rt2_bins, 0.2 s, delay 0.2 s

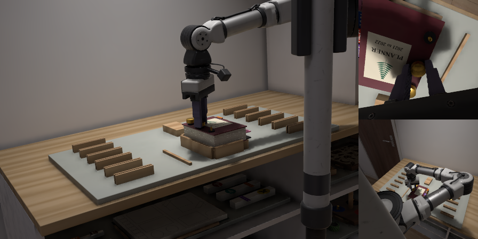R 531 283 99, 1 2 -100, -80 60 0, 24. Base. Camera -612 524 418, 95 -15 -26, -18 -98 -8

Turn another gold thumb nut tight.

0 128 127 128 128 129 43 255 128 128 128
